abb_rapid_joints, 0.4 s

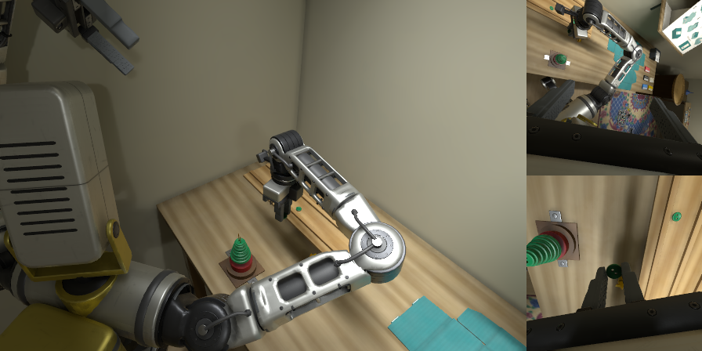R joints 126 57 -107 108 -68 97 -19, 397 -257 134, 0 0 -100, 93 -36 0, 22. L joints 157 7 -77 39 -25 102 -134, 226 -43 581, 1 -71 -70, -54 -60 59, 110. Torso joints 229. Base. Camera -180 -378 754, 73 22 -64, 29 -96 0
T_ROB_R: MoveAbsJ [125.9,57.0,-107.4,108.2,-68.0,96.6,-19.4], vmax, fine, tool0;
T_ROB_R: g_MoveTo 21.7;
T_ROB_L: MoveAbsJ [157.2,6.6,-76.8,39.0,-25.4,102.5,-134.1], vmax, fine, tool0;
T_ROB_L: g_MoveTo 110.0;
Set_torso [229.3];
Set_base [0.0,0.0,0.0];

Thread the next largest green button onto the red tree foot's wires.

T_ROB_R: MoveAbsJ [133.0,54.3,-105.3,117.6,-58.9,96.9,25.8], vmax, fine, tool0;
T_ROB_R: g_MoveTo 17.1;
T_ROB_L: MoveAbsJ [157.3,6.5,-76.8,38.8,-25.4,102.6,-134.2], vmax, fine, tool0;
Set_base [0.0,0.1,0.0];
